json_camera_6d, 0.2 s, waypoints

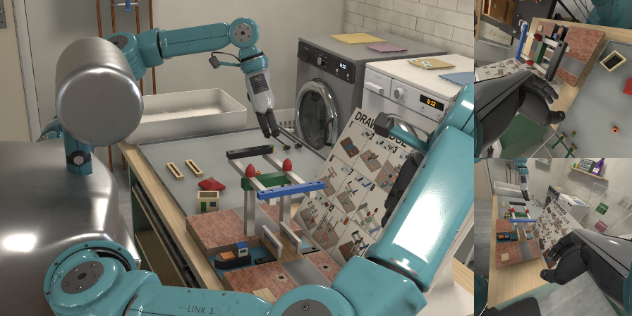R 213 73 804, -35 79 50, 40 -36 84, 32, tips 15 23 124, 21 70 125, 4 70 125. L 70 -74 1366, 22 64 73, -23 -70 68, 29, tips 15 -25 124, 21 -69 126, 4 -69 126. Base. Camera 673, 1 -92 -39
{"right": {"position": [0.213, 0.073, 0.804], "rotation": [-0.846, -0.500, 0.186, 0.398, -0.359, 0.844], "gripper": 0.032, "thumb": [0.015, 0.023, 0.124], "index": [0.021, 0.070, 0.125], "middle": [0.004, 0.070, 0.125]}, "left": {"position": [0.070, -0.074, 1.366], "rotation": [-0.947, 0.321, 0.009, -0.230, -0.698, 0.678], "gripper": 0.029, "thumb": [0.015, -0.025, 0.124], "index": [0.021, -0.069, 0.126], "middle": [0.004, -0.069, 0.126]}, "base": [0.000, 0.000, 0.000]}

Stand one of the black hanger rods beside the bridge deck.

{"right": {"position": [0.213, 0.073, 0.803], "rotation": [-0.848, -0.498, 0.184, 0.395, -0.359, 0.846], "gripper": 0.032, "thumb": [0.015, 0.024, 0.124], "index": [0.021, 0.070, 0.125], "middle": [0.004, 0.070, 0.125]}, "left": {"position": [0.076, -0.078, 1.397], "rotation": [-0.899, 0.433, -0.068, -0.380, -0.694, 0.611], "gripper": 0.029, "thumb": [0.015, -0.024, 0.125], "index": [0.021, -0.069, 0.126], "middle": [0.004, -0.069, 0.126]}, "base": [0.000, 0.001, 0.000]}
